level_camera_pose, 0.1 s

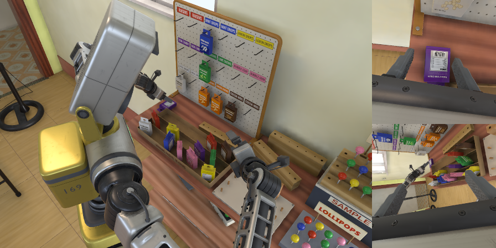R 149 647 540, -11 47 88, 44 81 -38, 110. L -123 940 1162, 49 78 40, 63 0 -77, 72. Base. Camera 1002, -1 70 71, 100 1 0
R537662385489547588544581462110 L469735541549578540563500423072 B500500500

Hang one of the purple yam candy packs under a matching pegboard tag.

L472741539542583535564500424072
